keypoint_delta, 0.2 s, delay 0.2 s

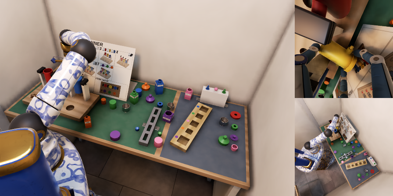R -387 751 996, -3 99 -10, 48 10 87, 83, tips 0 -74 146, 33 18 148, -33 19 148. Base. Camera 838, 3 66 75, 100 -5 0

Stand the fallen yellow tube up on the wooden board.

R487471495521508522488495506t500501500i493499499m507498499 B500500500
